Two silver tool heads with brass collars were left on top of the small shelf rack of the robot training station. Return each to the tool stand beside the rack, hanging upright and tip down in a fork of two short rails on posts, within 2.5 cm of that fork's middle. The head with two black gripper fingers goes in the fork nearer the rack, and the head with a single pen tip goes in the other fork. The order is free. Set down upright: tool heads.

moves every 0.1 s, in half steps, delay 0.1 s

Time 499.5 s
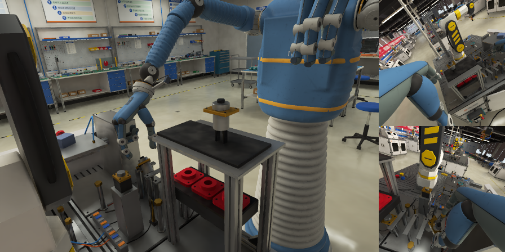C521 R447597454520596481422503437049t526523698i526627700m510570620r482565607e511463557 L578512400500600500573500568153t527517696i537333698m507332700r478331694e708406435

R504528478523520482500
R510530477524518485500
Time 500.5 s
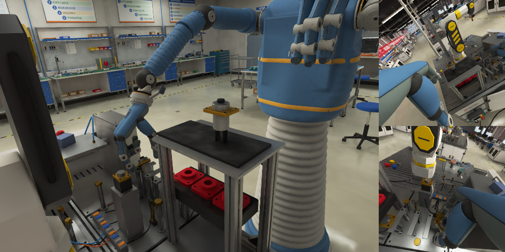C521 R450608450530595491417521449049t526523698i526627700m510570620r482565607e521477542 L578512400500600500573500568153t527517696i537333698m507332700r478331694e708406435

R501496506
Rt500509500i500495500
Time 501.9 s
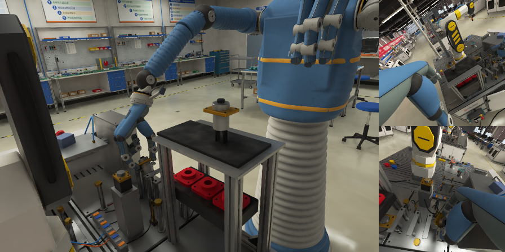C521 R450608450529595492417521449023t526541697i527611699m511569609r482565597e521477542 L578512400500600500573500568153t527517696i537333698m507332700r478331694e708406435

R493478512504498505500m500500495r500501496
R497476510504496508500m500501496r500501496
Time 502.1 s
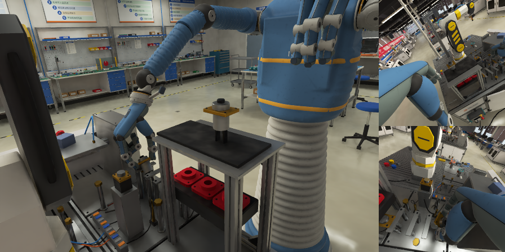C521 R449607450528596492417521448024t526541697i527611699m511569606r482566595e521477542 L578512399500600500573500568153t527517696i537333698m507332700r478331694e708406435

R505478506509492514500
R513480502514488521500m500502497r500502497
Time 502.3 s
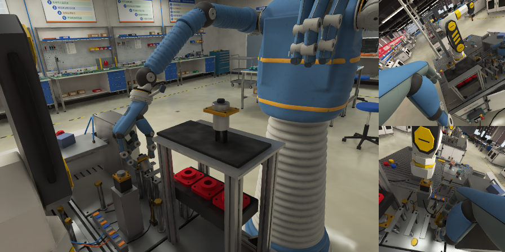C521 R449605451525597495417519447024t526541697i527611699m511570603r482567592e522473541 L578512400500600500573500568153t527517696i537333698m507332700r478331694e708406435

R517480498518486526500
R518482496520486527500
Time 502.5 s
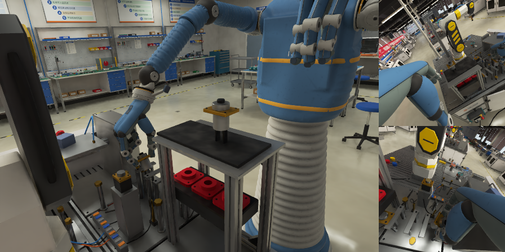C521 R450604451518598500418515445025t526541697i527611699m511571602r482568590e527471537 L578512400500600500573500568153t527517696i537333698m507332700r478331694e708406435

R521484496520484530500
R520484493520484530500
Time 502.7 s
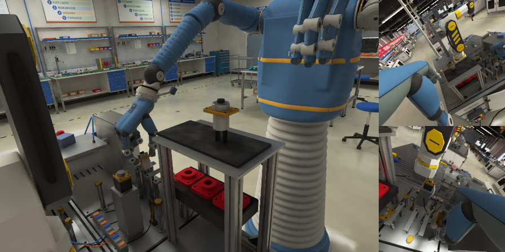C521 R450603451512599505419513443025t526541697i527611699m511572601r482568590e530470535 L578512400500600500573500568153t527517696i537333698m507332700r478331694e708406435

R522484494520484530500
R522488494521484528500
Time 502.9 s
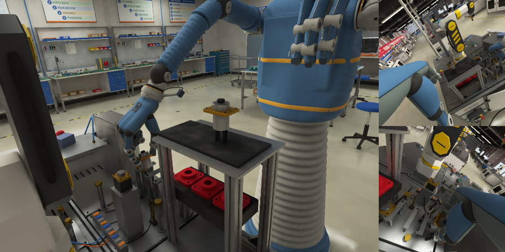C521 R451602450503599510421509440025t526541697i527611699m511572601r482568590e536468530 L578512399500600500573500568153t527517696i537333698m507332700r478331694e708406435

R522488494520484530500
R522490494520484530500
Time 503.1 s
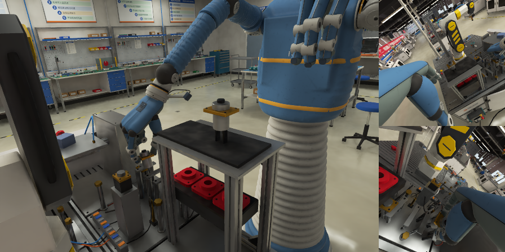C521 R453602450495599516423506437025t526541697i527611699m511572601r482568590e543468525 L578512400500600500573500568153t527517696i537333698m507332700r478331694e707406435

R520492493518486526500e552542467
R518492496516488522500e526530485
